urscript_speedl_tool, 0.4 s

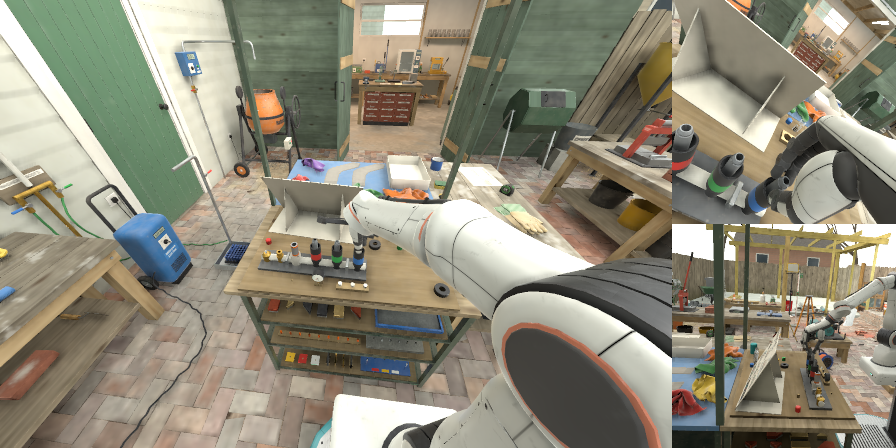R 84 557 556, 2 100 5, 23 -5 97, 14, tips 22 49 177, 34 84 178, 9 84 178, -14 61 79, -31 59 72. Base. Head 6 40. Camera 712, 0 64 77, 100 0 0

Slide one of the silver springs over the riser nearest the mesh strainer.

speedl(in_tool([-0.007, 0.017, -0.083, 0.00, 0.00, 0.00]), a=5)
rq_move(187)
set_thumb([0.000, -0.026, 0.000])
set_index([0.000, 0.026, 0.000])
set_middle([0.000, 0.026, 0.000])
set_ring([0.001, -0.008, 0.015])
set_little([-0.001, -0.005, 0.015])
set_base([0.000, 0.000, 0.000])
set_head([0.00, 0.00])
